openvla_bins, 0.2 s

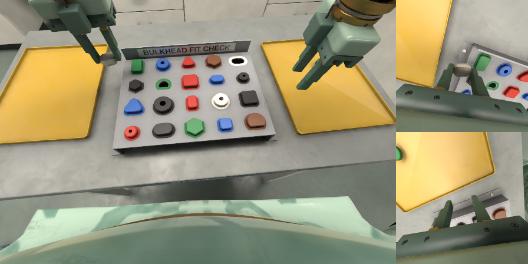R 227 -124 340, -1 41 91, -8 91 -41, 42. L -210 -176 358, -1 41 91, 98 -17 9, 36. Base. Head -2 66. Camera 356, 0 -41 -91

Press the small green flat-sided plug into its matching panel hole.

145 116 134 129 132 133 97 166 123 130 127 131 135 1 128 128 128 128 128
